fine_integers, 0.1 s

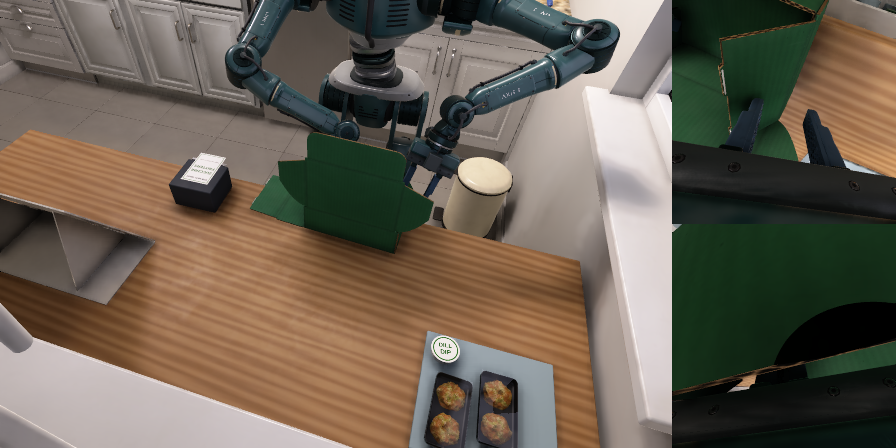R 467 -31 830, 57 -19 -80, 32 95 0, 3. L 451 204 936, 41 -23 -88, 3 97 -24, 45. Base. Camera 1184 208 1621, -64 -17 -75, -29 96 3
46709,-3078,82983,4010,24751,-1297,258,45074,20437,93625,-245,26940,-3383,4453,0,0,0

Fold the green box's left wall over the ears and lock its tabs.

46632,-2978,82362,3903,24542,-1056,0,46460,19190,92432,-11,26949,-2913,4480,3,-3,-1
